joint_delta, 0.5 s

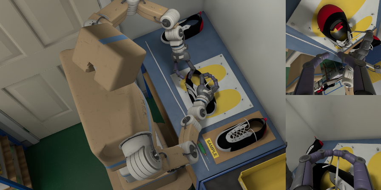R joints 31 -1 -80 51 22 5 165, 483 103 114, 68 71 -18, 52 -65 -55, 0, tips 0 -7 130, 0 6 131. L joints 60 42 -80 96 -56 2 -86, 363 145 127, -2 -57 -82, 76 -54 36, 20, tips 0 19 146, 0 -18 146. Torso joints 620. Base. Camera 51 -580 1660, 5 43 -90, 92 -37 -12

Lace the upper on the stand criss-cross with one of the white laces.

R506510488520502488448500t500505497i500492495 L500500500499501500499501t500500500i500500500 B500500500
